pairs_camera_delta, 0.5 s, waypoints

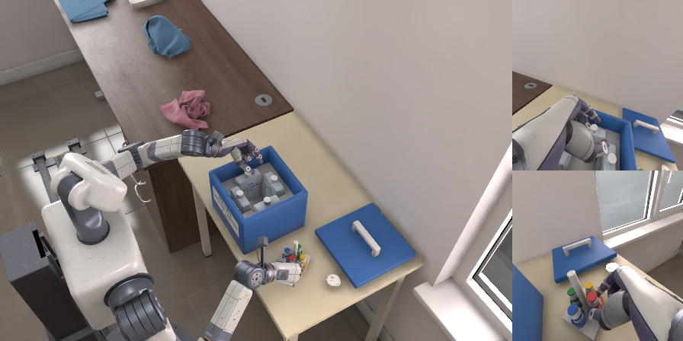R 118 300 1690, 19 -7 98, 96 21 -17, 9, tips 15 29 124, 16 60 125, 7 45 62, -10 43 56, -22 41 51. L -2 -17 1660, 66 71 24, -51 66 -55, 20, tips 15 -22 124, 15 -71 125, 6 -43 74, -10 -41 66, -21 -39 59. Base. Camera 1557, -1 -64 -77

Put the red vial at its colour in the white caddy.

R: position x=+0 y=+11 z=+14 rotation rx=-0.1 ry=-0.2 rz=-0.1 grip=-9 thumb thumb_x=+2 thumb_y=+15 thumb_z=-4 index index_x=+2 index_y=-13 index_z=-4 middle middle_x=+0 middle_y=+0 middle_z=+0 ring ring_x=+0 ring_y=-1 ring_z=+0 little little_x=+1 little_y=-1 little_z=+0 | L: position x=+0 y=+0 z=+0 grip=-1 thumb thumb_x=+1 thumb_y=+0 thumb_z=+0 index index_x=+0 index_y=+0 index_z=+0 middle middle_x=+0 middle_y=+0 middle_z=+0 ring ring_x=+0 ring_y=+0 ring_z=-1 little little_x=+0 little_y=-1 little_z=-1 | base forward=+0 left=+0 turn_left=+0.0
